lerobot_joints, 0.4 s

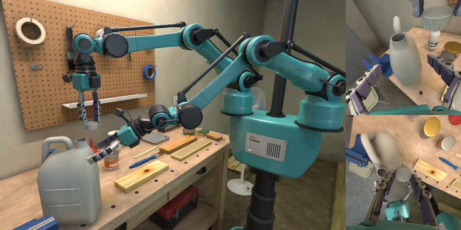R joints 22 57 98 0 90 -126, 704 -449 353, 0 1 -100, -97 -24 0, 44. L joints -36 69 131 14 30 -17, 736 -381 252, 62 -61 -49, -70 -71 0, 116. Torso joints 403. Camera 1048 230 551, -74 -62 -25, -65 76 1
{"right_j1.pos": 22.0, "right_j2.pos": 57.3, "right_j3.pos": 98.4, "right_j4.pos": 0.3, "right_j5.pos": 89.7, "right_j6.pos": -126.1, "right_grip.pos": 38, "left_j1.pos": -36.3, "left_j2.pos": 69.0, "left_j3.pos": 131.2, "left_j4.pos": 14.3, "left_j5.pos": 30.3, "left_j6.pos": -16.7, "left_grip.pos": 100, "t1.pos": 402.8}

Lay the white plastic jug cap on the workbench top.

{"right_j1.pos": 26.4, "right_j2.pos": 57.6, "right_j3.pos": 116.6, "right_j4.pos": 0.1, "right_j5.pos": 90.1, "right_j6.pos": -130.6, "right_grip.pos": 21, "left_j1.pos": -30.2, "left_j2.pos": 56.3, "left_j3.pos": 142.4, "left_j4.pos": 23.7, "left_j5.pos": 32.6, "left_j6.pos": -27.7, "left_grip.pos": 100, "t1.pos": 402.7}
